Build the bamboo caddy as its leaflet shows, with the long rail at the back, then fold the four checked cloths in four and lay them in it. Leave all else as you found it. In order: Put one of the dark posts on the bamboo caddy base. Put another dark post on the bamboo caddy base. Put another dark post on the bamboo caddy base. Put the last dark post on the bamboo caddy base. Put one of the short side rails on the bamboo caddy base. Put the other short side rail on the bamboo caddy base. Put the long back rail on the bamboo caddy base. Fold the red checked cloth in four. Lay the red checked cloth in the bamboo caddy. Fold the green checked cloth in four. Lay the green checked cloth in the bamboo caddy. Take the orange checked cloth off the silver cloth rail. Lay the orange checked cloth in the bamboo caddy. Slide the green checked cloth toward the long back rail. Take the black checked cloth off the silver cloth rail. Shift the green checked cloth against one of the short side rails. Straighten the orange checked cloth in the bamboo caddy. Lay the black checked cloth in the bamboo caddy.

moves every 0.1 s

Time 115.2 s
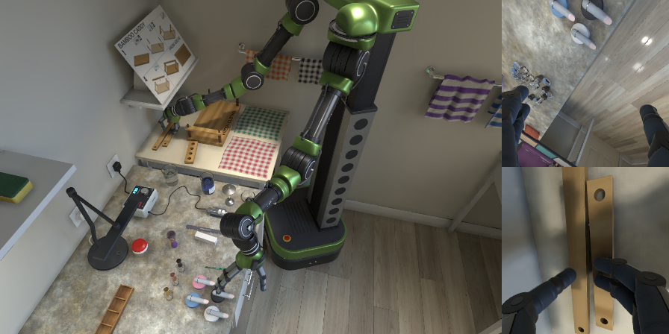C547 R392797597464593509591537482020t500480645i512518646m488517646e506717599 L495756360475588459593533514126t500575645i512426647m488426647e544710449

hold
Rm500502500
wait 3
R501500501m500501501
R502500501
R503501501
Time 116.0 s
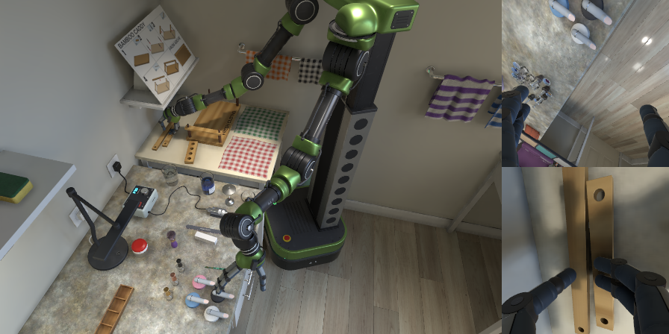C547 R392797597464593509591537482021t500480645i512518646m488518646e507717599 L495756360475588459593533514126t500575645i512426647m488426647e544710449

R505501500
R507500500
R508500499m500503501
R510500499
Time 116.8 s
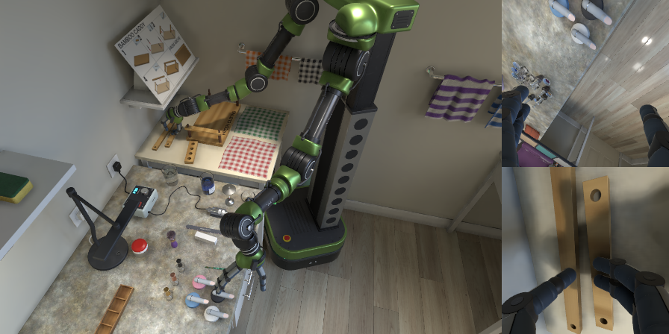C547 R396798596464593509591537482020t500480645i512517646m488517646e512720599 L495756360475588459593533514126t500575645i512426647m488426647e544710449

R509501500i500502501m500505502
R508501500
R506501500i500503501m500506502
Rm500507502
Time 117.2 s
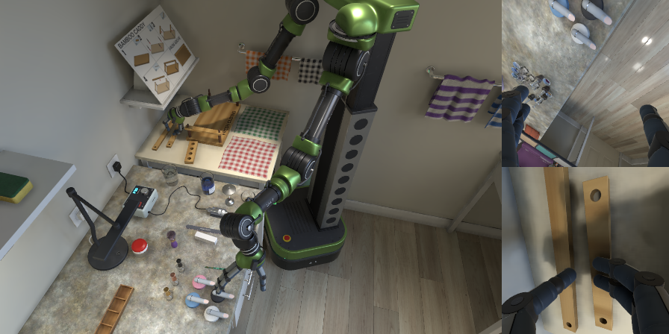C547 R398798596464593509591537482019t500480645i512517647m488516647e514721599 L495756360475588459593533514126t500575645i512426647m488426647e544710449

hold
hold
Ri500504500m500508501
R503498502t500498500i500506500m500510501
R503496502500500499500t500496500i500508500m500513501
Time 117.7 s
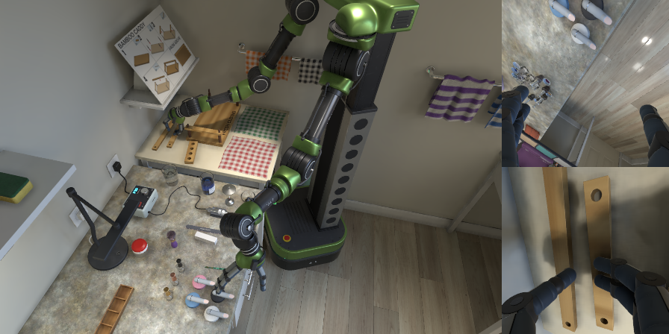C547 R398797596464593509591537482022t500480645i512519646m488518646e514721599 L495756360475588459593533514126t500575645i512426647m488426647e544710449

R504496505499500496500i500508501m500512501
R505498508498500493500t500495500i500507500m500513501
R506501511497500491500i500502500
R506503512497500489500t500496501i500501500m500510501
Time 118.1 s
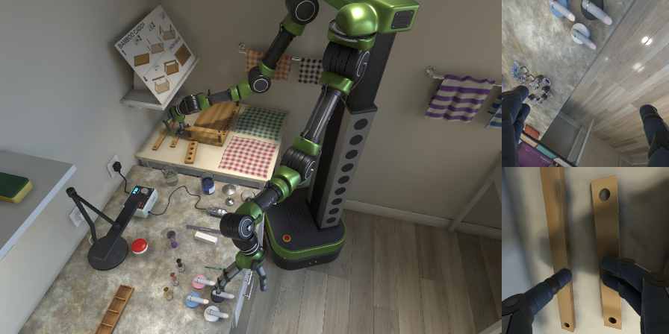C547 R399797597469595508593532481036t500475645i512527647m488528646e514721600 L495756360475588459593533514126t500575645i512426647m488426647e544710449

R507504512497500488500t500497500
R507506511497499488500t500499500m500506501
R505508508497499488500m500505501
R503509506497500488500i500499500m500501501
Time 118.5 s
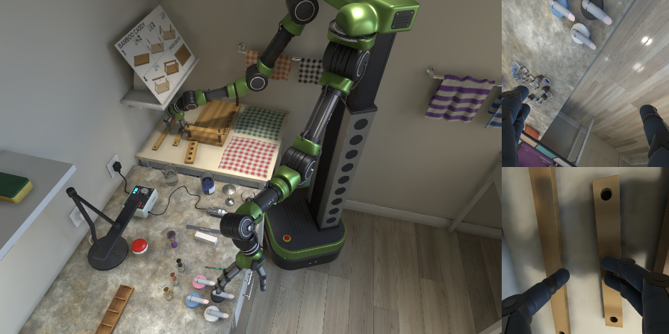C547 R401798600481598504596520481039t500472645i512527647m488529646e511719601 L495756360475588459593533514126t500575645i512426647m488426647e544710449

R503510504498500488500t500503499i500498499m500499500
R502510503498500489500t500506498i500496499m500497500
R502510503499500491500t500499500i500501501m500499501
R502510503499500493500t500498501i500503502m500500502
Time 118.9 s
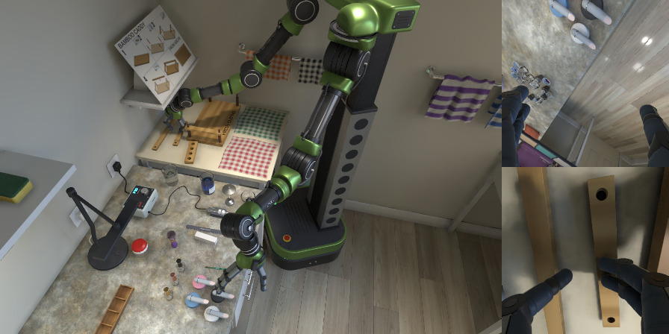C547 R401799600493600501598507481032t500476644i512523645m488525645e504715602 L495756359475588459593533514126t500575645i512426647m488426647e544709449

Rt500497501i500504502
Ri500505503m500501503
hold
Ri500506502
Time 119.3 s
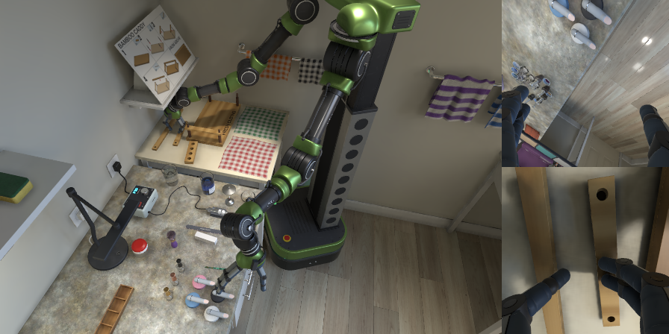C547 R401799600496600501598504481035t500473645i512524646m488526646e501713602 L495756360475588459593533514126t500575645i512426647m488426647e544709449

Ri500506502
Ri500507502
Ri500503501
R504510503t500504499i500499500m500498500
R504511504t500506499i500497500m500496500
R504511504t500500501i500502501m500499501
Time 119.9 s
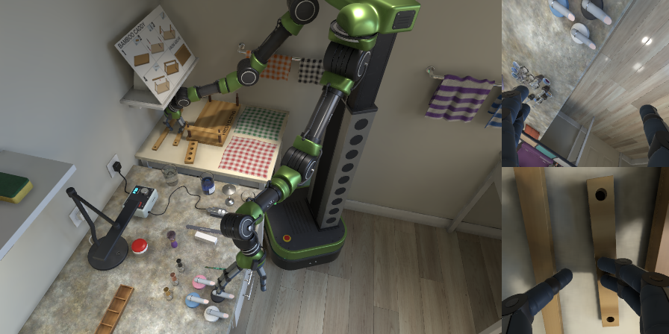C547 R401799600497600500598503481031t500476645i512522645m488525645e501713602 L495756359475588459593533514126t500575645i512426647m488426647e544709449

R503512504t500498501
R499501501500500500500i500504502m500501502
Ri500505502
hold
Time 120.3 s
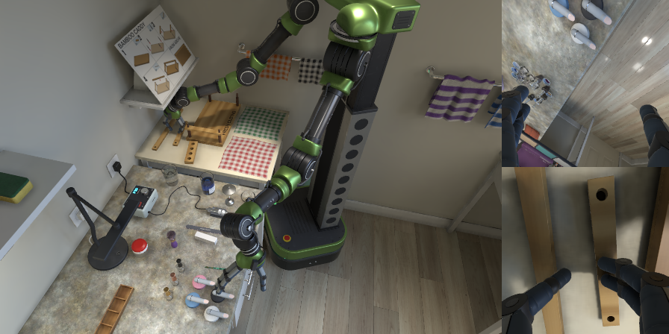C547 R401799600498600500598502481034t500474646i512524646m488526646e500712602 L495756360475588459593533514126t500575645i512426647m488426647e544710449

R501501501i500505502m500500502
hold
Rm500498501
R502501501500500502500
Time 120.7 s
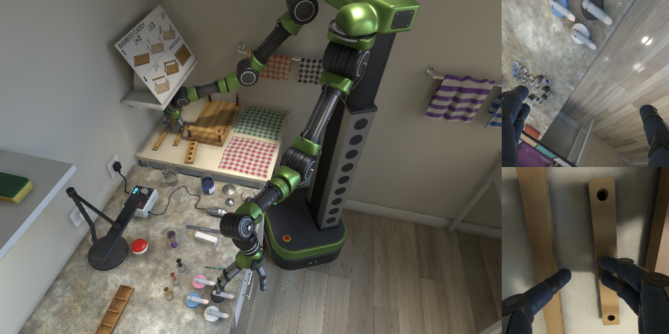C547 R401798600498600500598502481035t500474646i512526647m488526647e501713602 L495756360475588459593533514126t500575645i512426647m488426647e544710449

R502499501501500505500
R502496501501499508500t500499500
R503494501502498510500i500502500m500499500
R504493502502497510500t500499500i500502500
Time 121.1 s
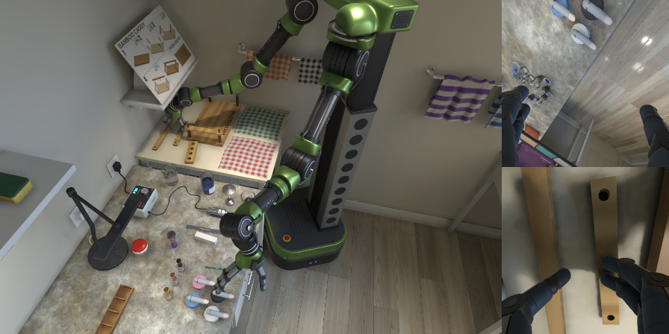C547 R401798600490600501598510482036t500474646i512528648m488525648e505716602 L495756360475588459593533514126t500575645i512426647m488426647e544710449

R508493504i500500499m500501499
R513495506501498504500i500498499
R518498509
R519500510
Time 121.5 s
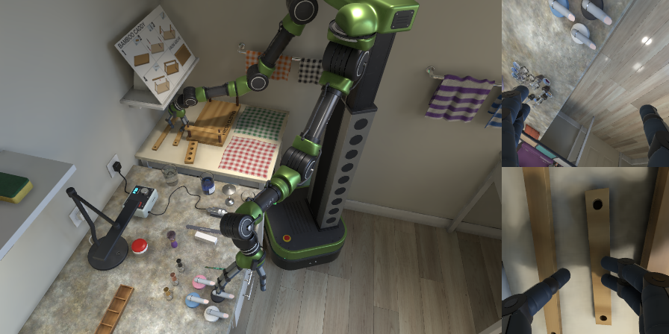C547 R405796602486599502598515484036t500473646i512526647m488526647e513720603 L495756360475588459593533514126t500575645i512426647m488426647e544710449

R518501510
R514502508500500499500i500499500m500499500
R509505505499500496500
R504506503499500495500
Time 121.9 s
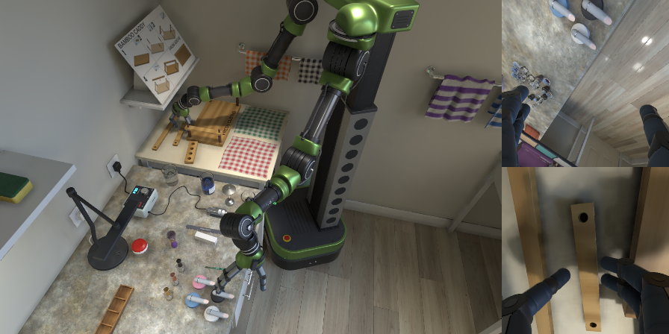C547 R409797604487599502598514484036t500473646i512526647m488526647e518723604 L495756360475588459593533514126t500575645i512426647m488426647e544710449

hold
hold
hold
R501499501500500499500
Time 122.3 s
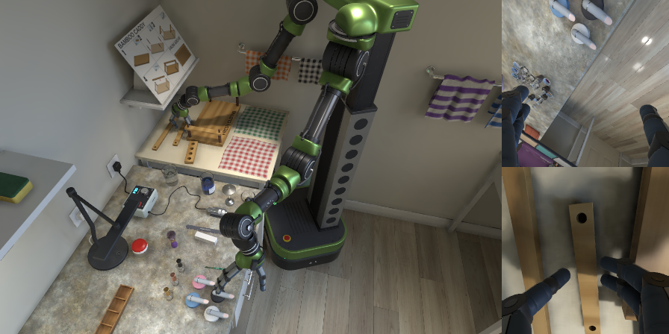C547 R409798604490599502598510484035t500473646i512526647m488525647e516722604 L495756360475588459593533514126t500575645i512426647m488426647e544710449

hold
hold
hold
R500501501500500499500t500501500i500499500m500499500
R499503500499501497500
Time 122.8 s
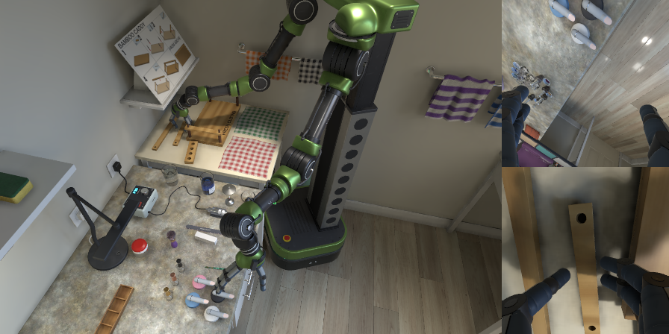C547 R409798604491600502598509484035t500473646i512525647m488525647e515722604 L495756360475588459593533514126t500575645i512426647m488426647e544710449

R499505500499501495500t500502500i500499500m500498500
R499506500499500495500t500501500i500499500m500499500
R500507501499500496500t500502500i500498500m500498500
R500505501t500501500i500499500m500499500
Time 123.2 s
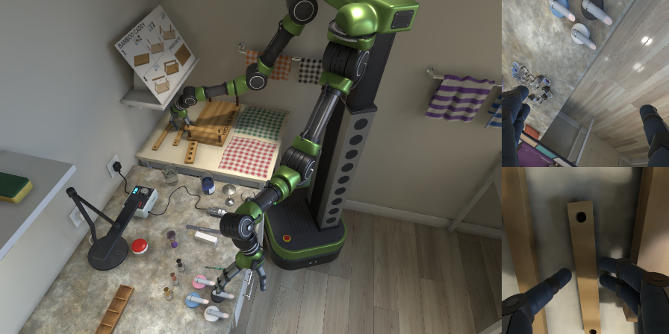C547 R408800604495600501599505484032t500475646i512524647m488524647e511720604 L495756360475588459593533514126t500575645i512426647m488426647e544710449

R501505501m500501500
R501504501m500501500
R501503501
R501502501
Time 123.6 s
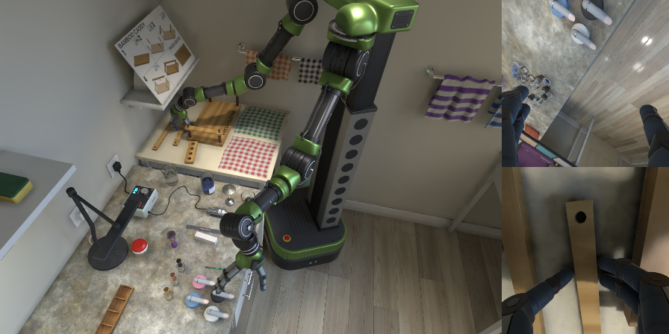C547 R408802604497600501599503484031t500476646i512523646m488524647e510719604 L495756360475588459593533514126t500575645i512426647m488426647e544710449

R501503501
hold
R501499501
Rm500499500
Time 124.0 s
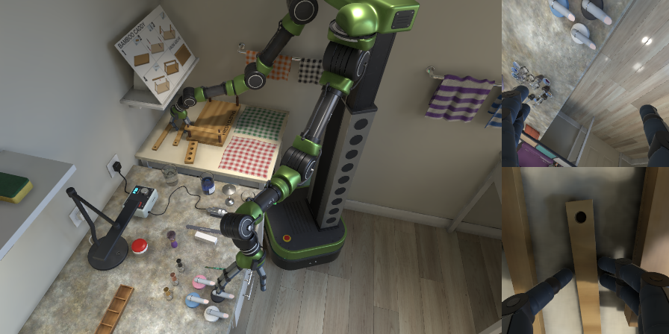C547 R408802604497600501599503484031t500476646i512523646m488524646e510719604 L495756360475588459593533514126t500575645i512426647m488426647e544710449

hold
hold
hold
hold
Rt500505500i500496500m500496500
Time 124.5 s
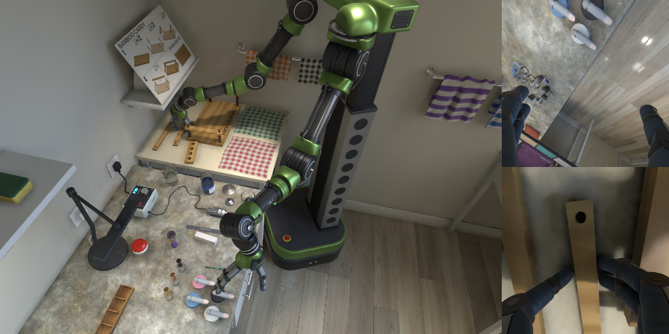C547 R408802604497600501599503484031t500476646i512523646m488523646e510719604 L495756360475588459593533514126t500575645i512426647m488426647e544710449

hold
Rt500505500i500495500m500496500
Rt500501500i500495500m500499500
Rt500504498i500498499m500497499
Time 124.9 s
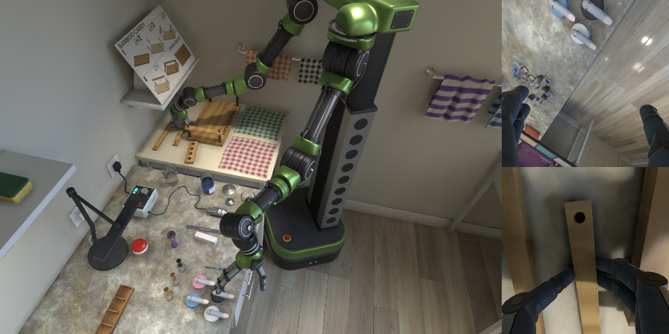C547 R408801604497600501599503484024t500479646i512520647m488520647e510719604 L495756360475588459593533514126t500575645i512426647m488426647e544710449

Rt500511496i500493498m500493498
Rt500517493i500489496m500488496
Rt500517493i500487495m500487495
Rm500486495
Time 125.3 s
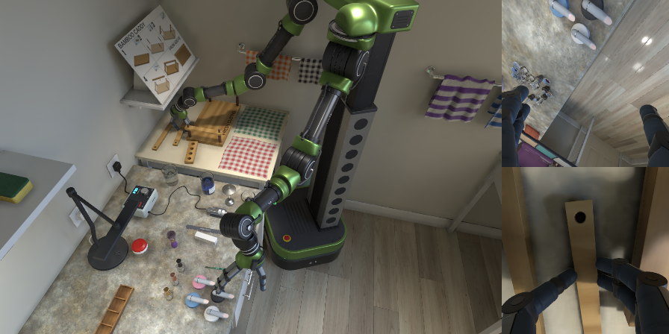C547 R408802604497600501599503484021t500482644i512520647m488520646e510719604 L495756360475588459593533514126t500575645i512426647m488426647e544710449

Rt500515494
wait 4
R502494500501500504500
R503487500502500508500
R505475500504500514500
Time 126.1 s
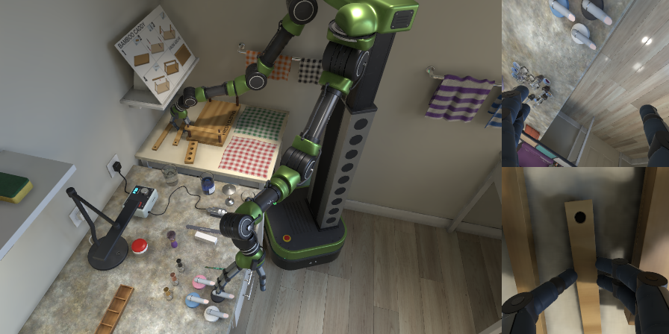C547 R408800604494600501598506484021t500482644i512520646m488520646e512720603 L495756360475588459593533514126t500575645i512426647m488426647e544710449

R509464500505501517500
R514454501504502517500
R520449502502505515500
R525447505501508512500
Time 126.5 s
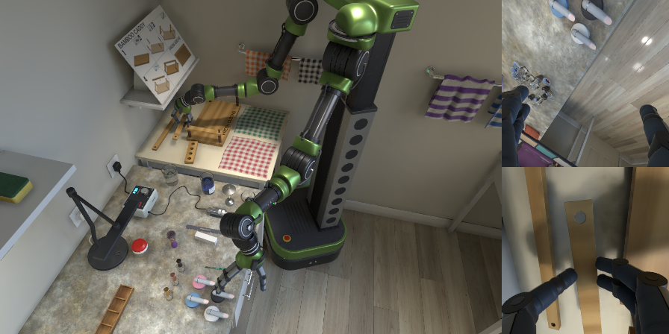C547 R411788604477597506596524483021t500482644i512520646m488520646e527727603 L495756360475588459593533514126t500575645i512426647m488426647e544710449

R529450508500511509500
R532458512499515505500
R534469516498519502500
R534481520497521500500
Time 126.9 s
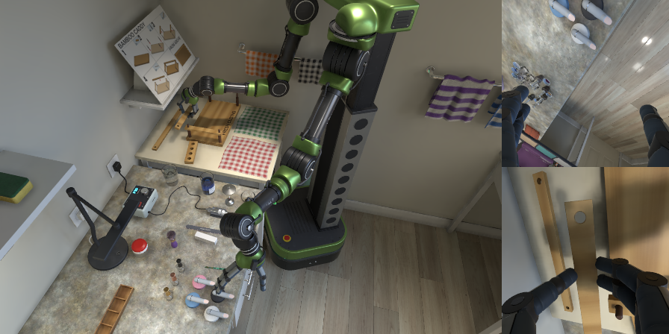C547 R420774607471595509590531469021t500482644i512520646m488520646e539730604 L495756360475588459593533514126t500575645i512426647m488426647e544710449

R533489522497523499500
R532493523497523498500
R532495522497524498500
R532495522497524497500
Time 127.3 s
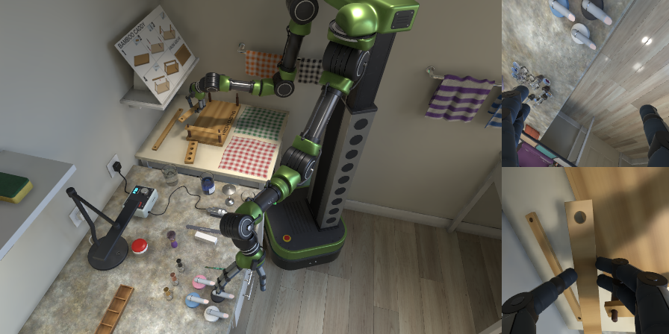C547 R429772612474596512582529450021t500482644i512520646m488520646e545731604 L495756360475588459593533514126t500575645i512426647m488426647e544709449

R532496522497524497500t500514495i500486495
R531496523497523497500
R531496523497523497500
R530496524498523497500
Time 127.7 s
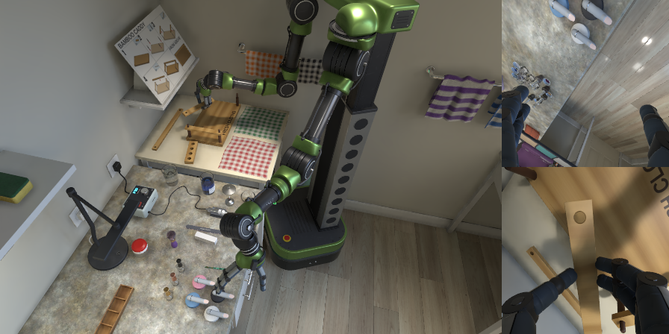C547 R440770620481597515565524428021t500482644i512519646m488520646e548731605 L495756360475588459593533514126t500575645i512426647m488426647e544709449

R529497524498524498500
R527497524498524498500
R525499525498524498500
R524499526498523498500
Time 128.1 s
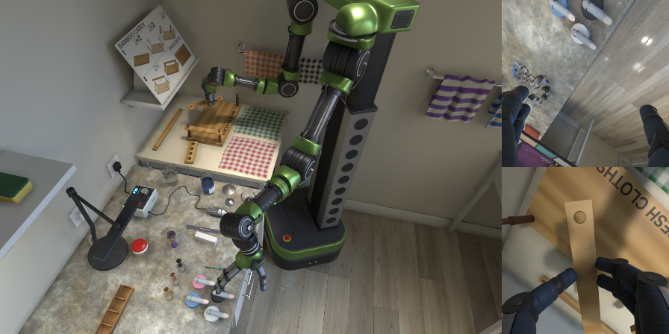C547 R449769627487598517545521413021t500482645i512519646m488520646e550731605 L495756360475588459593533514126t500575645i512426647m488426647e544709449

R522500526498523498500
R521500526498523498500
R520501527498524498500
R520501527498524498500
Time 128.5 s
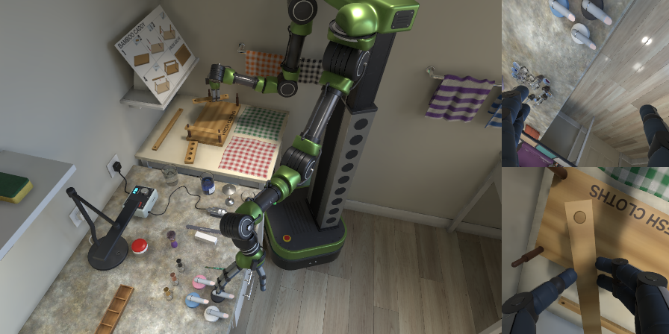C547 R455770635493598517523518404021t500482645i512519646m488520646e549731606 L495756360475588459593533514126t500575645i512426647m488426647e544709449

R520501527498524499500
R520501527499524499500
R520501527499524499500
R520501528498523498500
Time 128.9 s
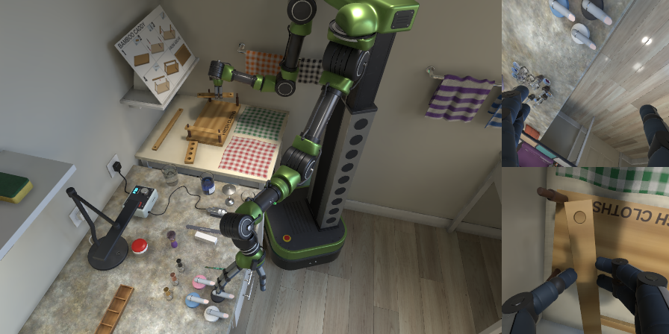C547 R461770643498599516498516401021t500482645i512519646m488520646e547731606 L495756360475588459593533514126t500575645i512426647m488426647e544709449

R520501529498523498500
R519504532497519499500
R517508535496514500500
R514509533495508500500
